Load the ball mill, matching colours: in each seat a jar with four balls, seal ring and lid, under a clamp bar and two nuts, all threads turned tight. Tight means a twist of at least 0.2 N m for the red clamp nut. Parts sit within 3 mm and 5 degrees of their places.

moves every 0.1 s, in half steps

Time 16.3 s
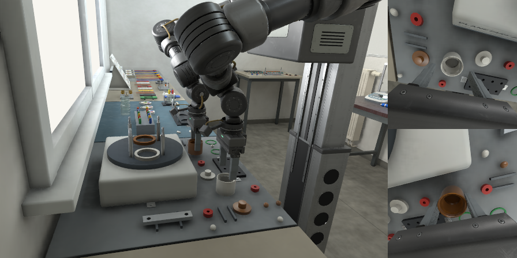C519 R506596493500600499476501597059e473495536 L531591432500600500476500597078e509496380

R491410492
R486398490
R479394488e484406484
R473398483e486404490
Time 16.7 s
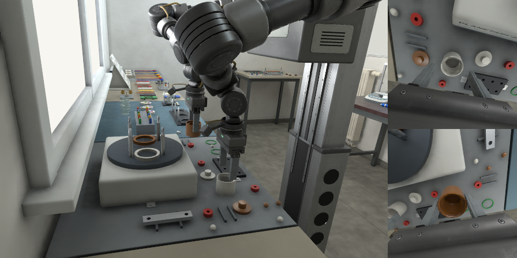C519 R503576491500600499476501597059e469478534 L531591432500600500476500597078e509496380

R463402477e491408492 Le500500500
R455408473
R445412468
R439420463
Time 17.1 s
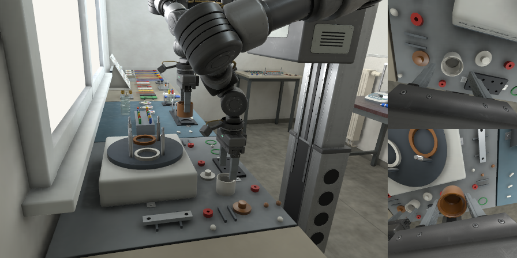C519 R494557486500600499476501597059e468460534 L531591432500600500476500597078e509496380

R432428455
R427442452
R423458452501500502500
R421472452
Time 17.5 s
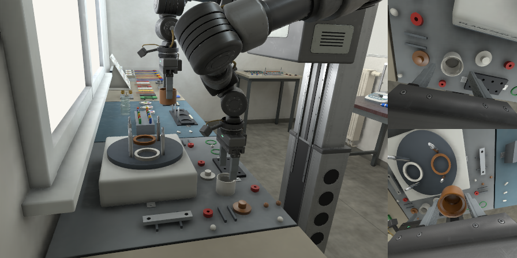C519 R478544477500600500476500597059e469450532 L531591432500600500476500597078e509496380

R428500454e506494462
R434526459
R449552468
R465566478
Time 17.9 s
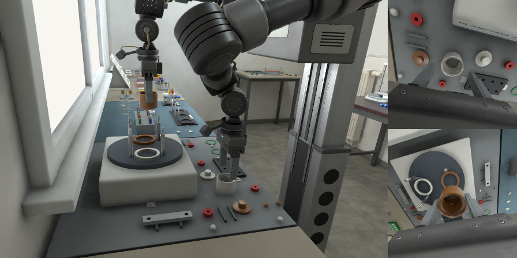C519 R465549468500600500476500597059e470453523 L531591432500600500476500597078e509496380

R479574488
R492572496
R500558500
R502540499
